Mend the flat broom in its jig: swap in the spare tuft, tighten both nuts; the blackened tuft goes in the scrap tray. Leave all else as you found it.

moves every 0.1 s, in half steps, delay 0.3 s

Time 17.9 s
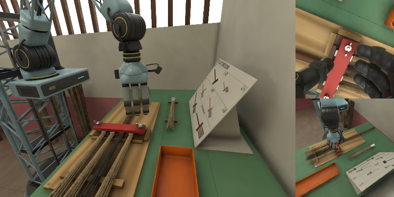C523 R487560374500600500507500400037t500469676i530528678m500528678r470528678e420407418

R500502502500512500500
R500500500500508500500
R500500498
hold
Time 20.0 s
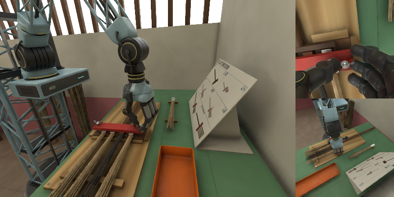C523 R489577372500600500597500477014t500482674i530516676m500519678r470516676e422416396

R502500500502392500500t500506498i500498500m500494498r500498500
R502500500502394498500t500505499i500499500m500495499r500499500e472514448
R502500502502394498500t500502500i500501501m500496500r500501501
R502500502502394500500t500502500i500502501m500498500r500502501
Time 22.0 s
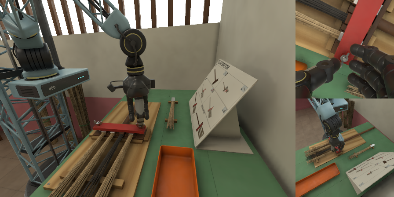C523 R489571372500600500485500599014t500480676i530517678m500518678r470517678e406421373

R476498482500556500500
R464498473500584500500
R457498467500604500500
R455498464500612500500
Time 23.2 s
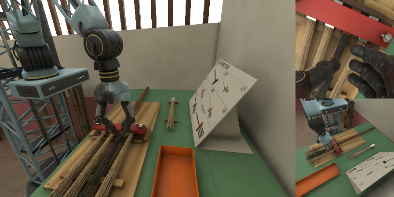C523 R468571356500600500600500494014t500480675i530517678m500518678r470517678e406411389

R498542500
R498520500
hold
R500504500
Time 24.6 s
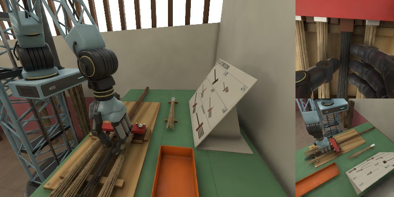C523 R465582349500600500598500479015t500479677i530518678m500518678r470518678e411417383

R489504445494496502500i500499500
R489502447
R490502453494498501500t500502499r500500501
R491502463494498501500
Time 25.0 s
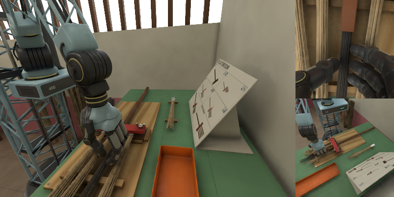C523 R462582338499600498598500481014t500480676i530518678m500517678r470517678e409419378

R498500480r500501501
hold
R500502496m500501500
Ri500501500r500502500
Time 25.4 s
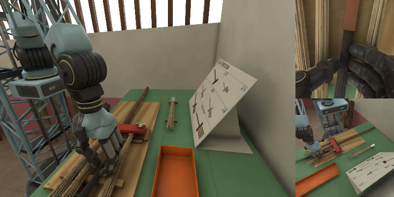C523 R461583330499600495598500482012t500481676i530517678m500517678r470516678e409420376

hold
Rm500501500r500502500
hold
R500496500t500497500i500504500m500504500r500505500
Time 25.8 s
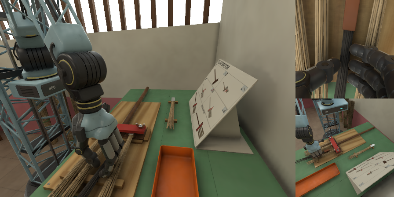C523 R461582330499600495598500482012t500481675i530517678m500517678r470517678e409420376

R500482498504500500500t500492500i500508500m500508500r500509500
R502466504506500499500t500487501i500511500m500511500r500513500
R506454526510500499500t500488500i500511500m500511500r500511500
R512458553514502499500t500492500i500507500m500507500r500506500
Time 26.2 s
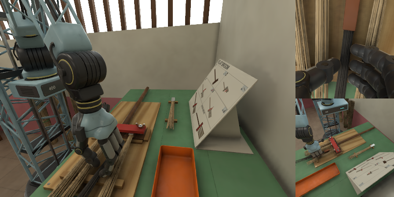C523 R461581330499600496598500482018t500479675i530521678m500521678r470521678e407419376

R516474571516504497500i500503500m500503500
R516492575514504497500
R513500563510504499500
R510500545508504499500
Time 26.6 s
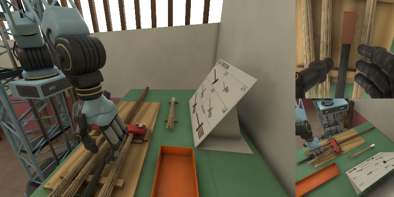C523 R463573339501600504598500480040t500468676i530531678m500531678r470531678e403415379

hold
R501500506
hold
hold
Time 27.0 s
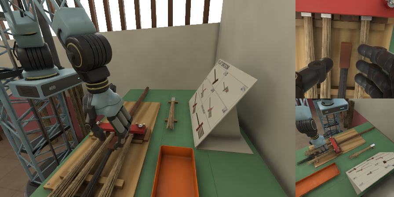C523 R465573349502600509598500478040t500467676i530531678m500531678r470531678e403414380

R500508500t500502500i500498500m500498500r500498500
R500518500500502500500t500504500i500495500m500496500r500495500
R500524500500504500500t500504500m500496500
R500524500500504500500t500504500i500495500m500496500r500495500
R500520502t500504500i500495500m500496500r500495500
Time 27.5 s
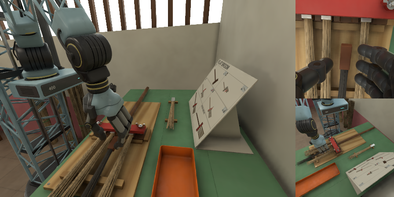C523 R465574349502600509598500478039t500468676i530530678m500530678r470530678e403415380

R500516502500502500500t500504500i500495500m500496500r500495500
R500510500t500504500i500495500m500496500r500495500
Rt500504500i500495500m500496500r500495500
R500502500t500504500i500495500m500496500r500495500
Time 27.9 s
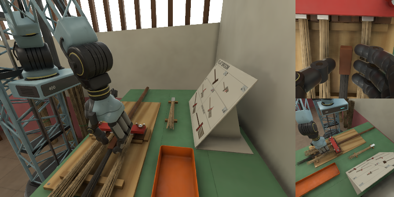C523 R465579349502600510597501476029t500473676i530523678m500525678r470524678e406417378

Rt500504500i500495500m500496500r500495500
Rt500499500i500501500m500496500r500495500
Ri500501500m500496500r500500499
Rt500504499i500497499m500499500r500498499
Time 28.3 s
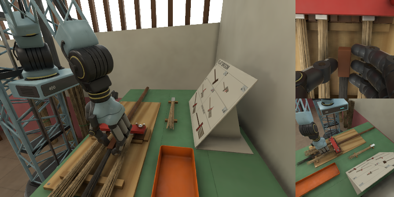C523 R465580349502600510597500475021t500476676i530519678m500520678r470518678e406418377

Rt500512496i500493498m500497498r500495498
Rt500519493i500490497m500493497r500491497
Rt500520492i500489496m500491496r500490496
Rt500518493m500491497
hold
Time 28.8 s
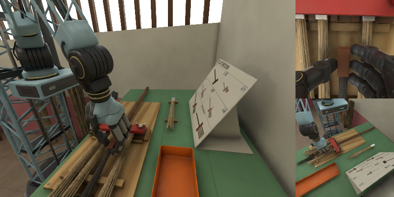C523 R465580349502600509597500475018t500477675i530517678m500518678r470516678e406418378

R500496500r500490497
R500480500498500500500
R502458500
R500430502496500500500
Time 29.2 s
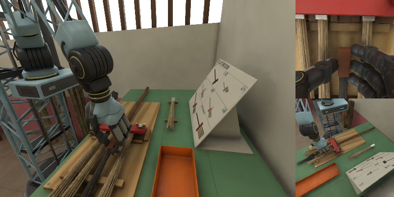C523 R465580349502600510597500475017t500478675i530517678m500518678r470516678e406418378

R502408500494500502500
R516392495492500503500
R535392487492498503500
R564416473
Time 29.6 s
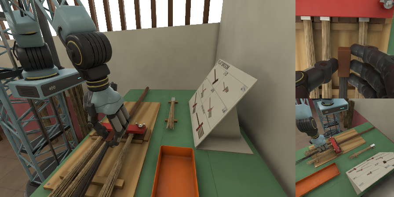C523 R465567349502600507597500475017t500478675i530517678m500518678r470516678e401410385

R587446463496498502500
R607476455
R612494452498498502500
R614502452e568562454
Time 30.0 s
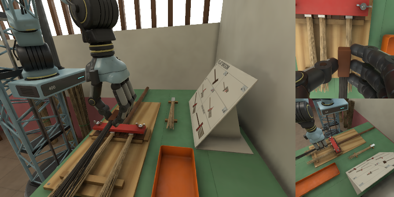C523 R477549344501600503597500476017t500478675i530517678m500518678r470516678e401407391

R612506452498498500500
R603512455
R593522460
R570528470
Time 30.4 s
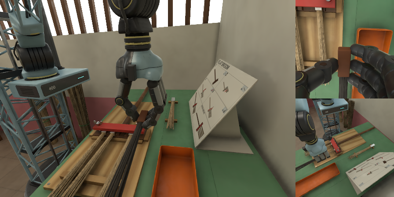C523 R500548334499600503597502477017t500478675i530517678m500518678r470516678e415420383

R544528480
R521516492
hold
hold
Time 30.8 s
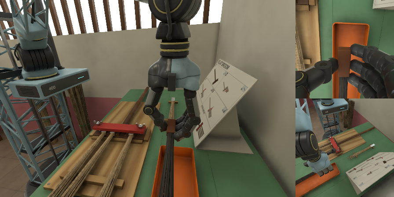C523 R515553327499600503597502477017t500478675i530517678m500518678r470516678e426432377

hold
R498518500
R500538500498498500500
R500562500
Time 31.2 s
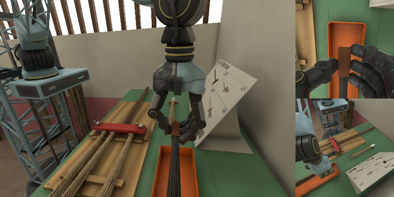C523 R516554327500600502597501477017t500478675i530517678m500518678r470516678e427433377

R500574500
R498580500
R498576502
R500566502
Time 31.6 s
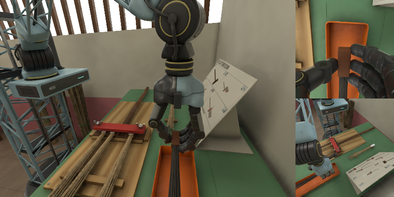C523 R516565327499600501598501478017t500478675i530517678m500518678r470516678e430437375

R500556500
R500548500
R500540500
R500524502
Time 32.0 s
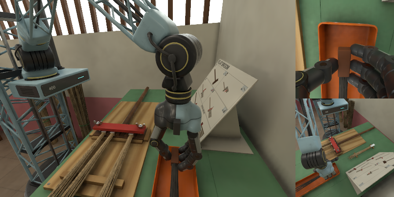C523 R516580327499600502598501478017t500478675i530517678m500518678r470516678e434444372

hold
R500498500
hold
Rt500513495i500492497m500493497r500492497
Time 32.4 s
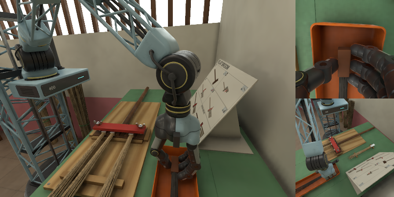C523 R516585327499600501598501478017t500478675i530517678m500518678r470516678e436447371

Rt500504499i500497499m500498499r500497499
R500498500t500499500i500501500m500501500r500501500
R500496500
Ri500501500m500501500r500501500
R500496500t500500499i500501500m500501500r500501500
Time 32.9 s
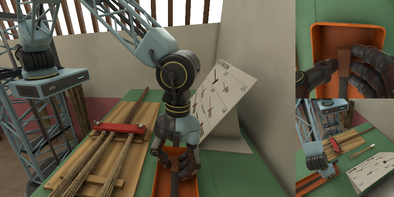C523 R516585327499600501598501478018t500477676i530518678m500518678r470517678e436447372

R500494500t500497500i500503500m500503500r500503500
R500476500t500493500i500509500m500507500r500508500
R500456502t500489500i500511500m500510500r500512500
R501426506498504498500t500493500
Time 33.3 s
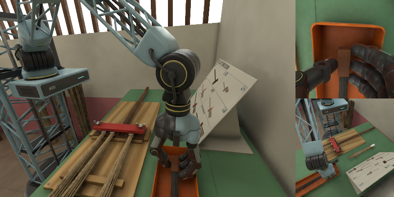C523 R516584327499600501598501478021t500476675i530519678m500520678r470518678e435446372

R499406514496512494500t500497500i500504500
R501414538493530483500
R503438562492550471500
R506456576493560464500
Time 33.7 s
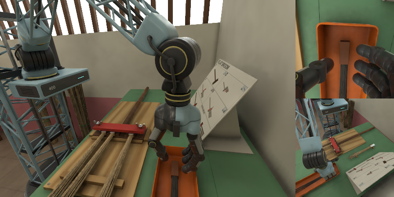C523 R516573328501600500597499476039t500467676i530530678m500529678r470529678e431437376

R507466580497564460500
R507476582501564460500
R507480588506568457500
R510480597516574454500
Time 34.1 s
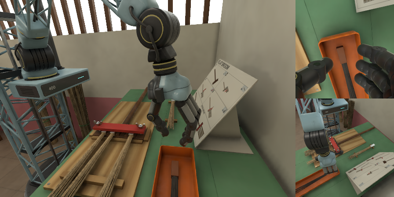C523 R518561340520598491580478445040t500467676i530530678m500530678r470531679e424420392

R509482608526580454500
R512486613537584457500
R514492621547586460500
R517498625558586469500
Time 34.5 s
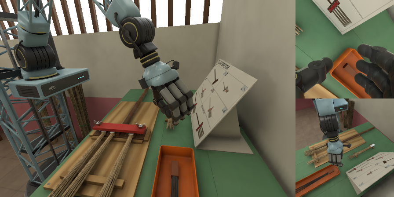C523 R520556359543588481532465412040t500467676i530530678m500530678r470531679e420410410

R516502615561580481500
R514506589547560492500
R511506561532540499500
R508506544524530502500
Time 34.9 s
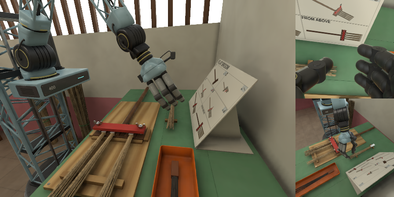C523 R524554384553582481467499406040t500467676i530530678m500530678r470531679e420406421

R507506540522530502500e519506557
R508508542520530504500e519508557
R507508540518528504500e519510561
R507508536517526507500
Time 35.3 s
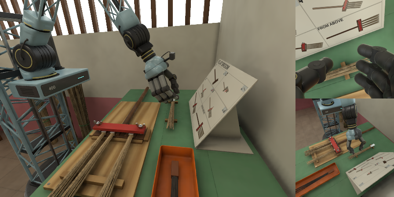C523 R526556397550586485441521422040t500467676i530530678m500530678r470531679e423407433

R505508532515524509500
R505510530513522509500
R506510528513522509500
R506508528513522509500
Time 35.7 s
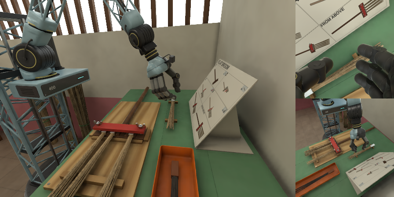C523 R527558405544589488426529440040t500467676i530530678m500530678r470531679e428410446

R505510530511522509500
R505508530511524509500
R507514536513528513500
R512518547516540519500
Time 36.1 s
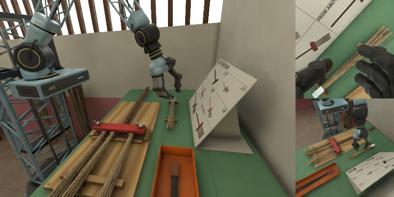C523 R528560411537593490415529455040t500467676i530530678m500530678r470531679e432414457

R513526559518548525500
R513528563518552527500
R511544559516552529500
R511562559512552529500
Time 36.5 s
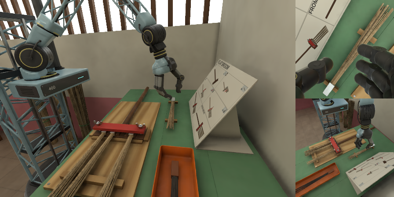C523 R530563419524597493405522480040t500467676i530530678m500530678r470531679e439423472

R510568545508538521500
R506556522505518512500
R500534502502506504500
hold
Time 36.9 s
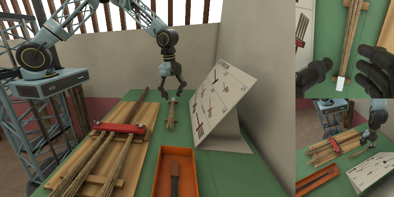C523 R532573432503600499402503518040t500467676i530530678m500530678r470531679e450439483

hold
hold
hold
hold
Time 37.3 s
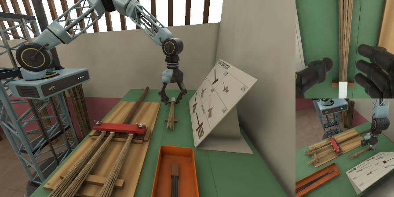C523 R532579434500600500403500523040t500467676i530530678m500530678r470531679e452442483

R502514500504498498500t500502500i500497500m500497500r500496500
R502528498508498497500t500504500i500495500m500495500r500494500
R502538496508498499500t500504500i500495500r500494500
R502536498506498499500t500504500i500495500m500495500r500494499
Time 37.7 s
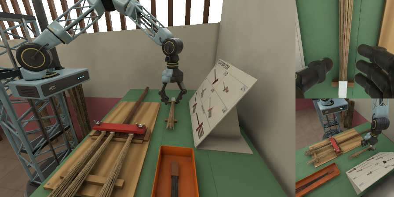C523 R532580434501600501403500523039t500467676i530530678m500530678r470530678e452442482

R502528500t500504500i500495500m500495500r500494499
R502516498t500504500i500495500m500495500r500494500
R500506500t500504500i500495500m500495500
Rt500504500i500495500m500495500r500496500
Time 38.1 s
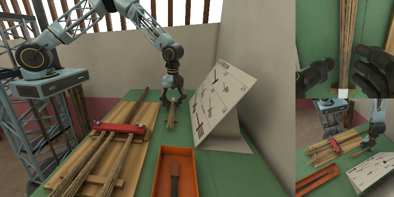C523 R533587434501600505402500521029t500472675i530524678m500524678r470523678e456445478

Rt500504500i500494500m500495500r500495500
Rt500504501i500494500m500495500r500495500
Rt500499500i500500499m500495500r500495500
Rm500495500r500495500
